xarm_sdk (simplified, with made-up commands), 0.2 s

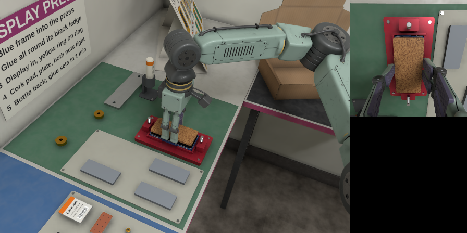R 688 46 51, 0 0 -100, -31 95 0, 55. Base. Camera 323 516 661, 45 -57 -69, -75 -66 6
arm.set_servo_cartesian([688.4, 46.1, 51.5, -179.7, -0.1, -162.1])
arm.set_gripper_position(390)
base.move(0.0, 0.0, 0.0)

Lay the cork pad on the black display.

arm.set_servo_cartesian([688.3, 46.3, 44.5, -179.7, -0.1, -162.1])
arm.set_gripper_position(358)
base.move(0.1, 0.0, 0.0)
